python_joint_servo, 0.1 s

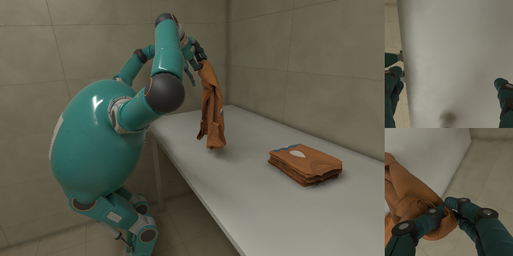R joints 20 111 69 125 114 -75 22, 384 -207 419, 71 40 -57, 35 50 79, 0, tips 0 -8 146, 12 2 146, -12 4 148. L joints 148 79 -90 105 -59 100 57, 452 216 271, 0 0 -100, 100 0 0, 126, tips 0 75 145, 12 -74 147, -12 -74 147. Torso joints 375. Base. Camera -21 -1042 490, 36 87 -34, 91 -40 -5
right.servo_j([0.351, 1.939, 1.212, 2.190, 1.986, -1.315, 0.388])
right.gripper.move(0.000)
right.move_thumb(0.000, -0.008, 0.146)
right.move_index(0.012, 0.002, 0.146)
right.move_middle(-0.012, 0.004, 0.148)
left.servo_j([2.575, 1.383, -1.575, 1.827, -1.030, 1.739, 0.996])
left.gripper.move(0.126)
left.move_thumb(0.000, 0.075, 0.145)
left.move_index(0.012, -0.074, 0.147)
left.move_middle(-0.012, -0.074, 0.147)
torso.move(0.375)
base.move(0.000, 0.000, 0.000)

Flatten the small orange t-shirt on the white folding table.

right.move_thumb(0.000, 0.018, 0.130)
right.move_index(0.012, -0.017, 0.136)
right.move_middle(-0.012, -0.018, 0.135)
